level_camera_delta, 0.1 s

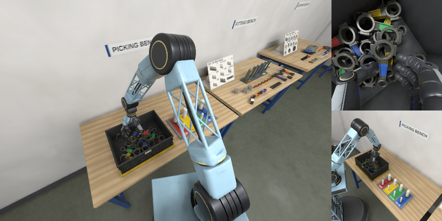R -246 796 496, -8 97 -23, -99 -5 16, 49, tips 0 -37 176, 30 35 178, 0 35 178, -30 35 178. Base. Camera 1669, 0 74 68, 100 0 0

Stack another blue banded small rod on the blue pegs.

R500504499500500500501t500500500i500499500m500501501r500499500 B500500500
